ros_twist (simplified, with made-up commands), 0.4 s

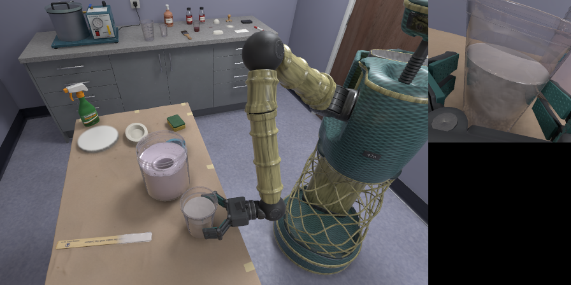R 738 -468 69, 54 -84 -12, -84 -54 0, 112. Camera 1099 -239 787, -65 -34 -67, -47 88 1

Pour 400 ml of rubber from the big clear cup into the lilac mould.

twist: {linear: {x: 0.025, y: -0.039, z: -0.008}, angular: {x: 0.00, y: 0.00, z: 0.00}}
gripper: {position: 0.112}
